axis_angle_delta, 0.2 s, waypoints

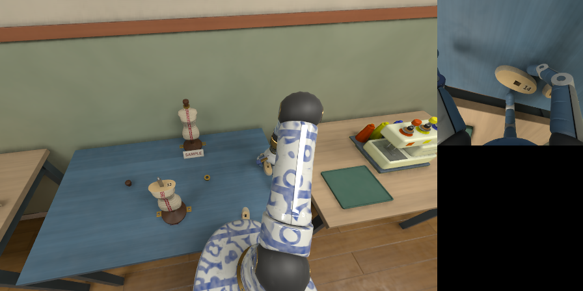R 497 -195 18, 0 0 -100, 99 -16 0, 114, tips 0 -111 127, 36 21 147, -36 21 147. Base. Camera 17 139 803, 65 -10 -76, -15 -99 0

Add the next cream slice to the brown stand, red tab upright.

position: 0.0 0.0 0.1; gripper: 10.5; thumb: 0.0 0.0 0.0; index: -0.6 -0.4 0.1; middle: 0.6 -0.4 0.1
base: 0.0 0.0 0.0
